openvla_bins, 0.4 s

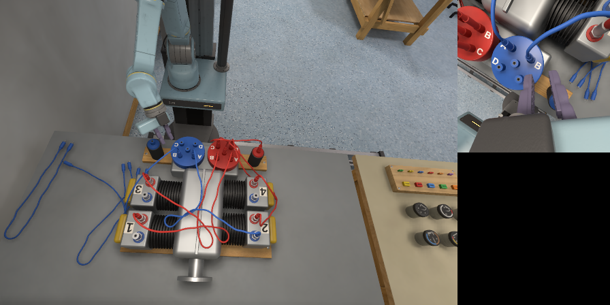R -207 -54 752, 28 81 52, -76 52 -39, 21. Base. Camera 883, 10 -46 -88

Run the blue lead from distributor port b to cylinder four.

65 126 121 162 84 138 73 128 128 128
